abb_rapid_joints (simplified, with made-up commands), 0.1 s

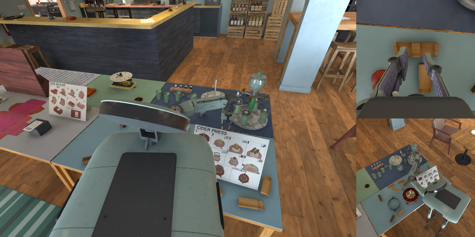R joints 0 106 96 73 -100 -85 -62, 751 -373 84, 14 -2 -99, -19 -98 -1, 32. Torso joints 607. Base. Camera -259 -122 952, 78 6 -62, 5 -100 -4
MoveAbsJ [0.1,106.3,96.3,72.9,-99.9,-85.3,-61.5], v10, fine, tool0;
g_MoveTo 32.3;
Set_torso [607.4];
Set_base [0.0,0.0,0.0];

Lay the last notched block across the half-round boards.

MoveAbsJ [-0.4,106.0,96.3,73.7,-99.4,-84.4,-61.9], v40, fine, tool0;
Set_base [-0.1,-0.1,0.0];
